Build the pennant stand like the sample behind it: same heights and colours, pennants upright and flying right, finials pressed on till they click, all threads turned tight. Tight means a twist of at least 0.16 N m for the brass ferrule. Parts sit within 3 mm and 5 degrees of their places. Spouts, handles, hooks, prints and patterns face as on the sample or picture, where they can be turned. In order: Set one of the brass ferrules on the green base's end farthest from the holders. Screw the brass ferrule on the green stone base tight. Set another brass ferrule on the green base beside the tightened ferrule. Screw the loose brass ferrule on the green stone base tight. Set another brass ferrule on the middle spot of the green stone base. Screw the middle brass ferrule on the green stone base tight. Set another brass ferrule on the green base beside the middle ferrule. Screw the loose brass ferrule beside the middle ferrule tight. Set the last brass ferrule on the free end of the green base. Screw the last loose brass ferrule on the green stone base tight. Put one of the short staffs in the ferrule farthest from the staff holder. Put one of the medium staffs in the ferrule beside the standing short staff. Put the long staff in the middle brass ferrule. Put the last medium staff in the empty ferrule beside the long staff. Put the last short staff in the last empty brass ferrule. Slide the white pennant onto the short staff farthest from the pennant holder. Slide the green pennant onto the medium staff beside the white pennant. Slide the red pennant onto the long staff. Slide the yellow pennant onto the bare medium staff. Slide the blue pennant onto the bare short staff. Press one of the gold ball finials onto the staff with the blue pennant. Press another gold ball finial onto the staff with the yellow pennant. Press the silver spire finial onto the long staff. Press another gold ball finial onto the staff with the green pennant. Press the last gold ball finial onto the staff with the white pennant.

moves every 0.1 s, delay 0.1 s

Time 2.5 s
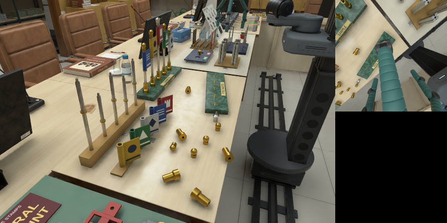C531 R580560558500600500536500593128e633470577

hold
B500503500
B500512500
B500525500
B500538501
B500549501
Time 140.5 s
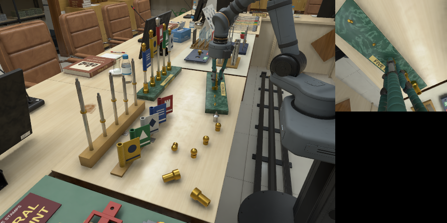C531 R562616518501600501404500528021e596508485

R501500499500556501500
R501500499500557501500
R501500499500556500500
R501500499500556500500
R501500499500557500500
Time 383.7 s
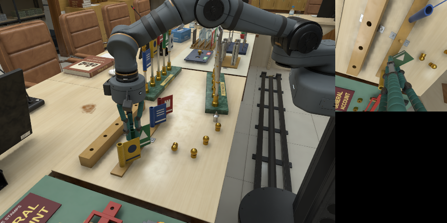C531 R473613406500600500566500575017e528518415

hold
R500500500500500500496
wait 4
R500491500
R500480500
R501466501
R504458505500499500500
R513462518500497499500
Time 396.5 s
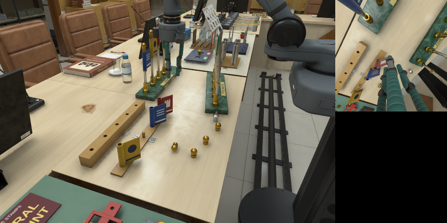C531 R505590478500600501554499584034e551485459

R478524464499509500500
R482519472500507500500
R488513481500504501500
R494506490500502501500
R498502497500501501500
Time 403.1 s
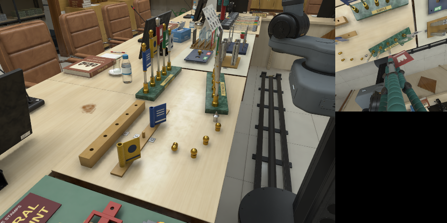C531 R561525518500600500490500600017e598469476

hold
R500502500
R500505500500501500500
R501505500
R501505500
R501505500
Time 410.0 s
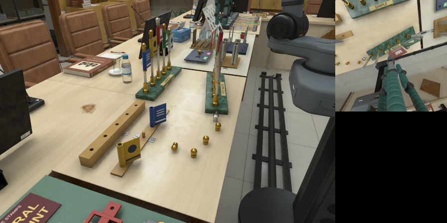C531 R561544518499600499491500600029e598468472

R500481500e499481500
R500480500e499479501
R500485500e499483501
R499493500
hold
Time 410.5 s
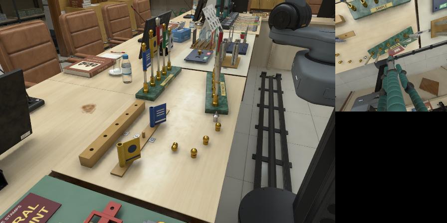C531 R561536518499600500491500600029e598460472

hold
hold
hold
B500504500
B500512500
B500520500
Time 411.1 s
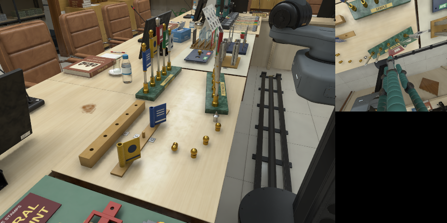C531 R561536517499600499491501600029e597460470

B500519500
hold
hold
hold
R497504498499501500505 B500501500
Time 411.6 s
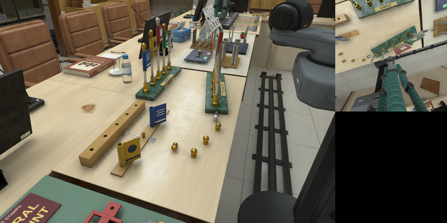C531 R558536511500600500491500600029e595460465

R491508488499502500500
R483513477500504500500
R477517471501506500500
R473519465500507500500
R471520460500507500500
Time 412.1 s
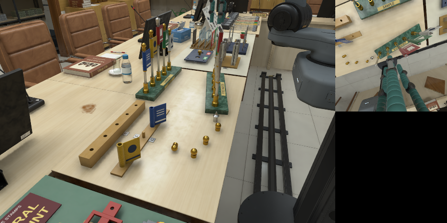C531 R552541503500600499497501600034e592460461

R470520459500507501500
R471520460500508501500
R471520461500508501500
R471520460500507501500
R471520460500507501500
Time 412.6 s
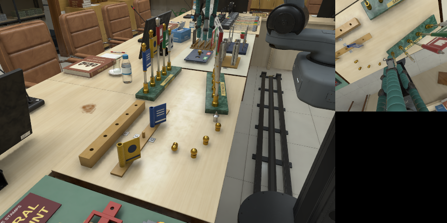C531 R535553480499600499512501599034e581461450

R471520460500507501500
R471521461500507501500
R471521461500507501500
R470520460500508501500
R470520460500508501500
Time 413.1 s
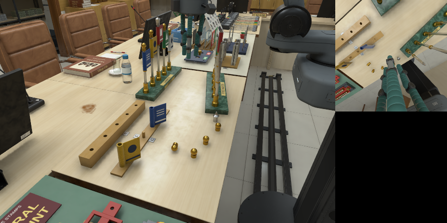C531 R519564459499600500525500597034e567464441

R471520460500507502500
R471520461500507502500
R471520461499507501500
R470520460499507501500
R470520461500507502500
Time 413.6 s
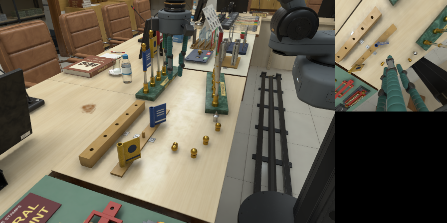C531 R503575438499600500538500592034e552471431

R470520461500507502500
R471520461500507501500
R470520461500507501500
R470520461500507502500
R470520461500508502500
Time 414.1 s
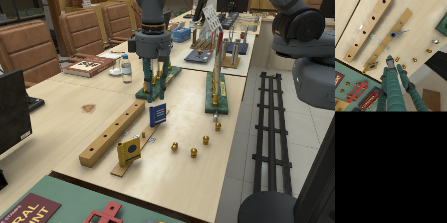C531 R489585418499600501549500587034e540481420

R470520460499508502500
R470521461499507501500
R471520463500507501500
R473518465500506502500
R478514472500505502500
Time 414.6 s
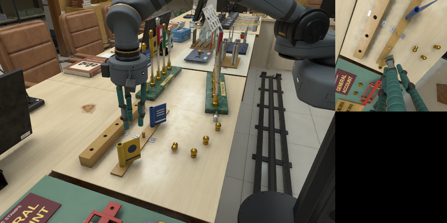C531 R472597395498600501562500578034e527505405

R484509482
R490505491499502501500
R495502497
R498500500
hold
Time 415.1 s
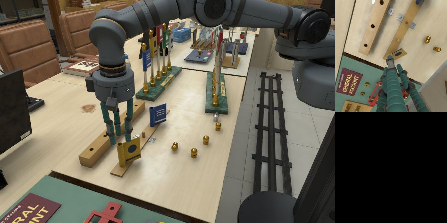C531 R467601388497600501566501575034e525515402

hold
hold
hold
R500504500
R499509499
R499516499501499500500
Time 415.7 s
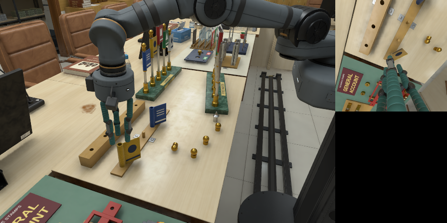C531 R467602388497600501565502576034e525515402

R499519499
R499519499
R499515499
R499512500
R499508500
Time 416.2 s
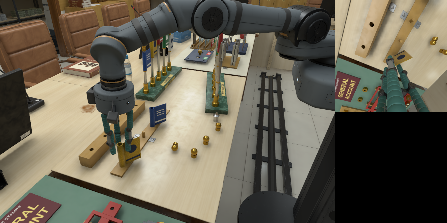C531 R466611388497600502565501576034e524523401

R500505500
hold
hold
R499500500500500501480
hold
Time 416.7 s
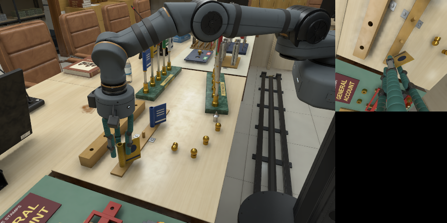C531 R466613388497600501565501576034e524523401

hold
hold
hold
hold
hold
R500500500500500500495
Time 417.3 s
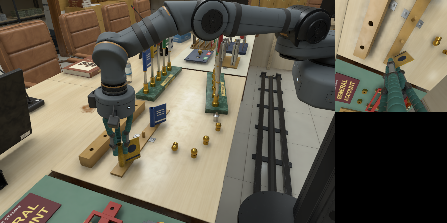C531 R466613388496600501565501576018e524523401

hold
hold
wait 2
R500490500
R500478501
R501464502
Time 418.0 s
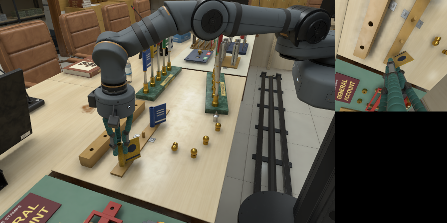C531 R466612388496600501565502576017e524522401

R505457506500499500500
R514462515500496499500e512456507
R523473526500494499500e516451512
R529478533500494499500
R532477538500493499500
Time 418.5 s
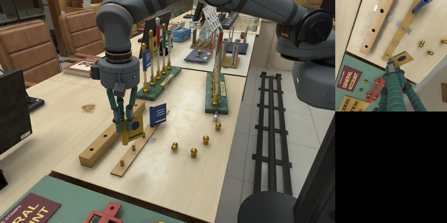C531 R472592396495600501560502580017e532496407

R534476540501492499500
R534476540501492498500
R534476540501492498500
R533476541500492498500
R533476540500492498500
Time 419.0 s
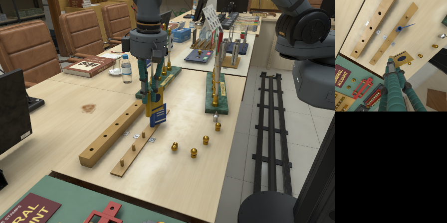C531 R488581415495600501549502587017e544479417

R533476540500492498500
R533477540501492498500
R533477541501492498500
R533476541500492499500
R533476541500492499500
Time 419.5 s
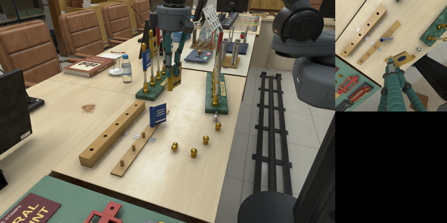C531 R508567438495600500534501594017e565464431

R533476541500492499500
R533476540500492498500
R533475540500492498500
R533476540500492498500
R533476541500492499500e523497510
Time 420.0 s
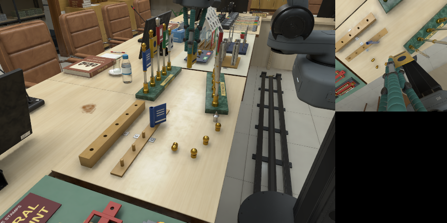C531 R524555457495600499521502598017e579460438

R533476541501492499500
R532475540501492499500
R532475541500492498500
R533476542500492498500
R533476541500492499500
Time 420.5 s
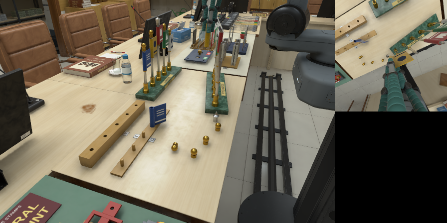C531 R543540480496600499504501600017e593459446

R531478539500492499500
R529481536500492499500
R522492527500494499500
R511506515500496500500
R503511505500497499500
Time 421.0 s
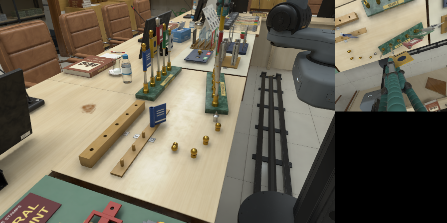C531 R557532497496600498492501600017e598459453

R500507500
hold
R500500500
hold
hold
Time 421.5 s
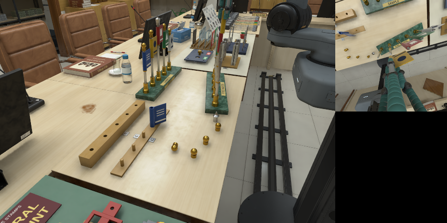C531 R558535498497600498489502599017e597459454

R500501500
R500502500
R500504501
R500505501
R501505500
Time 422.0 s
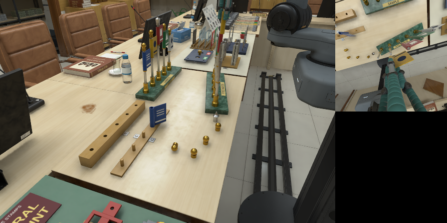C531 R558536498497600498489502599017e597459454

R501505500501500501500
R501505500
R500505500
R500505500
R500505501
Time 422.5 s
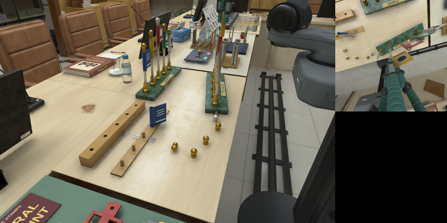C531 R558539498496600499489501599017e598459453

R501505500
R501505500
R500505500
R499505500
R500506500
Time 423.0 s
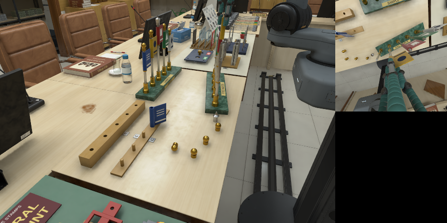C531 R558542498496600499490501599017e597459454

R500506500
R500505500
R500505500
R500505500
R500505500
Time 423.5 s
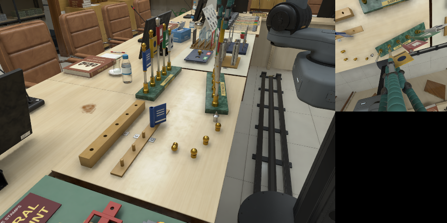C531 R558545498496600499489501599017e597459454

R500505500
R500505500
R500505500
R500506500
R500500500
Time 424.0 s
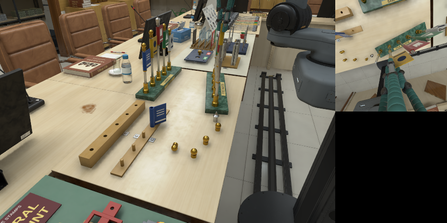C531 R558547498496600499489501599017e596459454

hold
hold
hold
hold
hold
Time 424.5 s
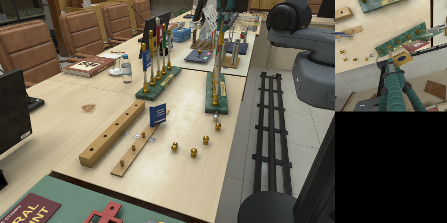C531 R558547498496600499489501599017e596459454

hold
R500499501
R500498500
R501498500499500499500
hold
R500502500
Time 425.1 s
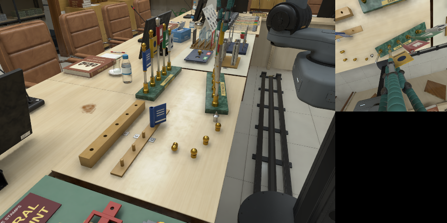C531 R558546498497600498490501599017e596459455

R500505500
R500506500
R500505500
R500503500
hold
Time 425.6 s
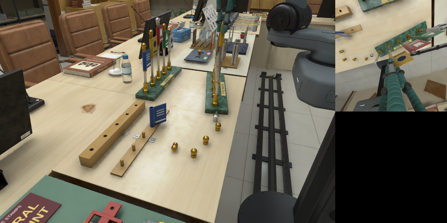C531 R558549498497600498489502599017e596459455

R500500500500501500500
hold
hold
R500505499
R499511499
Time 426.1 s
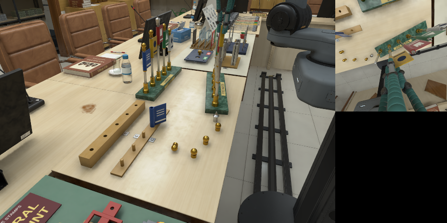C531 R558549498497600498490502600017e596459455

R499519499
R499524499500499501500
R499528499
R499529500
R500525500500500500500
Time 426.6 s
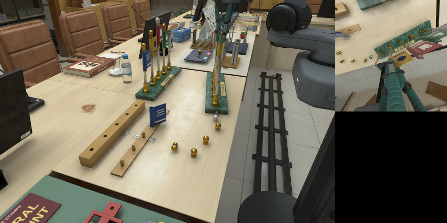C531 R558560498497600498490502599017e593459458

R500519499
R500513499
R500510499
R500506500
R500503500
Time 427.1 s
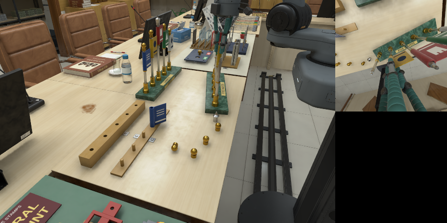C531 R558569498497600498490502599017e589460462

hold
hold
R500501500500500500512
hold
hold
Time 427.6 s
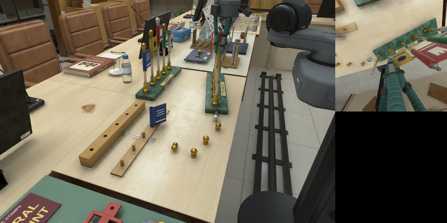C531 R558570498497600498490502599019e589461462

hold
hold
hold
hold
hold
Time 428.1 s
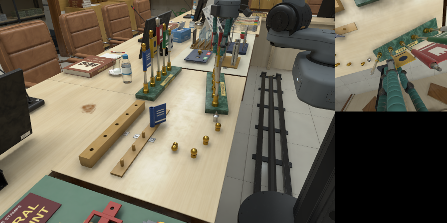C531 R558570498497600498490502599029e589461462

hold
hold
hold
R500490501
R501478501500500500504
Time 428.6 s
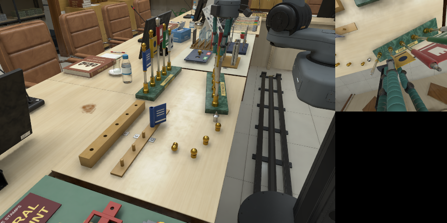C531 R558570498497600498490502599029e590460462

R501464501500501500500
R501455500500502500500
R495459496500505499500
R488473490500509499500
R476498481499511499500
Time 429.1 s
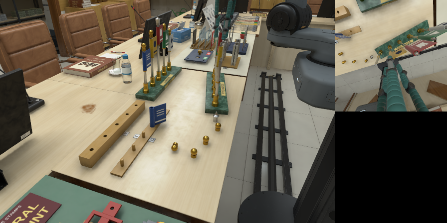C531 R557551497496600499495501600033e595459454

R466519474499512499500
R462529470500512499500
R461530470500511499500
R462529469500511500500
R462529470500512500500
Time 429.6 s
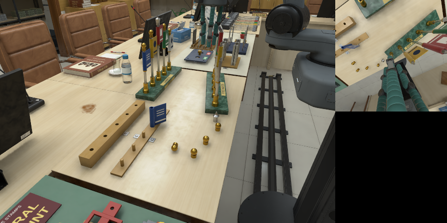C531 R541560485499600498514502599033e583460452

R461530470500512501500
R461530470501511501500
R461530469501511501500
R461530469500512501500
R461530470500512501500
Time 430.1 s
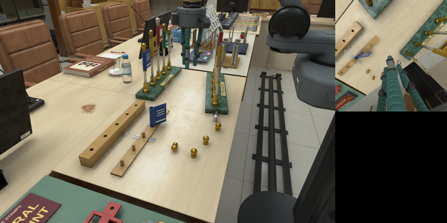C531 R521576469500600499535501594033e563467449

R461529470500511500500
R461529470500511500500
R461530470501512501500
R462529471501512501500
R465527473500510501500
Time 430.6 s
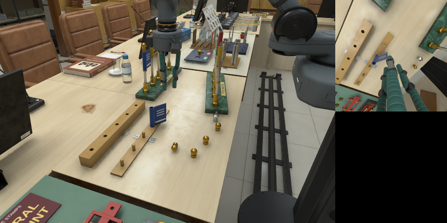C531 R498593451501600500557500582033e539483440

R472521479500508501500
R480515485500506502500
R489508492
R495503497500501501500
hold
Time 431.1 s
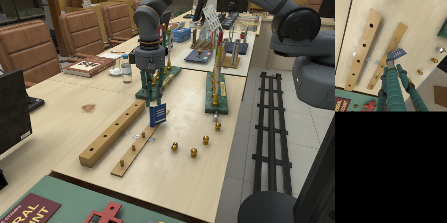C531 R487602443501600500566500575033e532492436

hold
hold
R500504500
R499509499500500501500
R498514499
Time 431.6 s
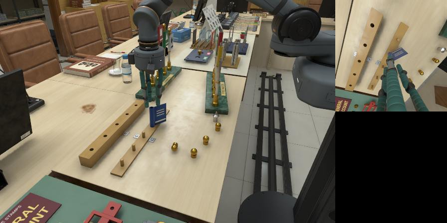C531 R487602443501600500566500575033e532492436

R498518499
R499517500
R500515500500499501500
R500511500
R500508500
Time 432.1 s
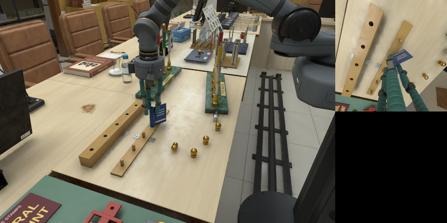C531 R486611443500600500565501576033e529498436

R500504500
hold
R500500500
R500500500500500500481
R500500500
